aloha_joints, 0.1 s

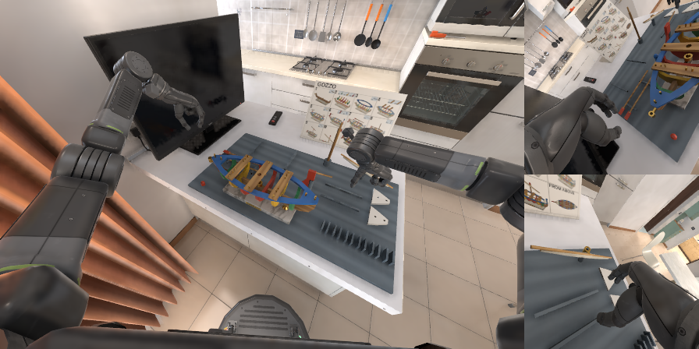R joints 86 49 -97 95 56 -100 124, 500 -345 1000, 0 2 -100, 24 -97 -1, 70, tips 15 5 124, 24 89 126, 6 90 126, -10 40 66, -21 39 59. L joints 78 28 -33 43 71 -89 -49, 638 288 1134, 0 0 -100, -59 81 0, 25, tips 15 -27 124, 24 -66 125, 6 -67 125, -10 -41 66, -21 -39 60. Torso joints 393. Base. Head 3 47. Camera 73 4 1485, 68 3 -73, 5 -100 0
[1.353, 0.483, -0.569, 0.758, 1.239, -1.560, -0.848, 0.26, 0.015, -0.027, 0.124, 0.024, -0.066, 0.125, 0.006, -0.067, 0.125, -0.010, -0.041, 0.066, -0.021, -0.039, 0.060, 1.494, 0.848, -1.700, 1.665, 0.972, -1.739, 2.158, 0.72, 0.015, 0.005, 0.124, 0.024, 0.089, 0.126, 0.006, 0.090, 0.126, -0.010, 0.040, 0.066, -0.021, 0.039, 0.059, 0.393, 0.000, 0.000, 0.000, 0.050, 0.819]

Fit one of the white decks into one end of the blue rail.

[1.352, 0.483, -0.569, 0.758, 1.239, -1.560, -0.848, 0.26, 0.015, -0.027, 0.124, 0.024, -0.066, 0.125, 0.006, -0.067, 0.125, -0.010, -0.041, 0.066, -0.021, -0.039, 0.060, 1.478, 0.837, -1.709, 1.498, 1.037, -1.781, 2.287, 0.73, 0.015, 0.004, 0.124, 0.024, 0.089, 0.126, 0.006, 0.090, 0.126, -0.010, 0.040, 0.066, -0.021, 0.039, 0.059, 0.393, 0.000, 0.000, 0.000, 0.048, 0.818]
